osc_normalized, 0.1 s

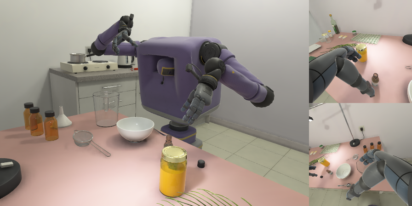R 412 -25 347, -3 77 -63, 94 -20 -28, 83, tips 17 -11 104, 26 92 107, 7 92 107. L 508 433 159, 38 -35 -86, -67 -74 1, 83, tips 17 11 104, 26 -92 107, 7 -92 107. Camera 1056 843 385, -67 -69 -28, -72 69 4

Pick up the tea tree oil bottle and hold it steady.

[0.000, 0.000, 0.000, 0.000, 0.000, 0.000, -1.00, 0.000, 0.000, 0.000, 0.000, 0.000, 0.000, 0.000, 0.000, 0.000, 0.014, -0.032, -0.043, 0.022, 0.011, -0.043, -1.00, 0.000, 0.000, 0.000, 0.000, 0.000, 0.000, 0.000, 0.000, 0.000]
